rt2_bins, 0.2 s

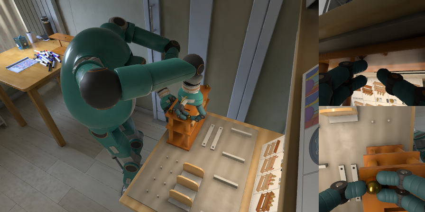R 385 -302 189, 0 1 -100, -89 45 0, 11, tips 0 -15 129, 12 14 130, -12 13 130. L 359 -185 43, 47 -64 -61, 80 59 0, 12, tips 0 15 145, 12 -14 147, -12 -14 147. Base. Camera 323 -867 753, -6 75 -66, 100 4 -5

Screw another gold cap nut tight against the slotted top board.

0 128 127 128 128 128 38 255 128 128 129 128 128 128 128 128 128 128 128 128 128 128 128 226 128 128 128 128 128 128 128 128 128 128 128 128
